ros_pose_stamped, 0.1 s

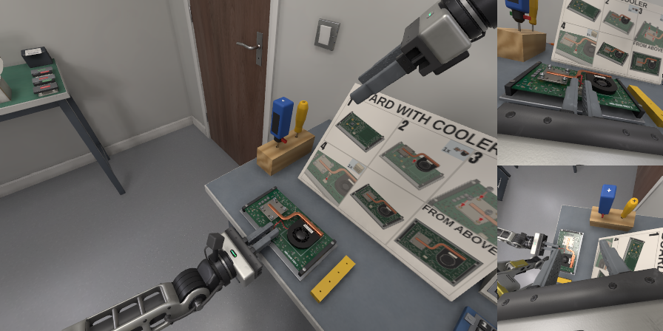R 426 -261 347, 37 44 -82, 77 -64 0, 62. L 359 -110 35, 46 -89 0, -89 -46 0, 9. Base. Head -10 45. Camera 119 -13 506, 70 -12 -71, -17 -98 0
right_pose: {position: {x: 0.4260, y: -0.2612, z: 0.3473}, orientation: {x: -0.863, y: -0.405, z: -0.273, w: 0.128}}
right_gripper: {position: 0.0618}
left_pose: {position: {x: 0.3593, y: -0.1100, z: 0.0350}, orientation: {x: 0.605, y: -0.368, z: 0.604, w: 0.367}}
left_gripper: {position: 0.0088}
base: {forward: 0.0000, left: 0.0000, turn_left: 0.000}
head: {pan: -0.174, tilt: 0.786}

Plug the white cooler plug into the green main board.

right_pose: {position: {x: 0.4268, y: -0.2619, z: 0.3468}, orientation: {x: -0.863, y: -0.405, z: -0.272, w: 0.128}}
left_pose: {position: {x: 0.3592, y: -0.1110, z: 0.0243}, orientation: {x: 0.612, y: -0.372, z: 0.596, w: 0.363}}
left_gripper: {position: 0.0000}
base: {forward: -0.0001, left: -0.0001, turn_left: 0.000}
head: {pan: -0.176, tilt: 0.786}
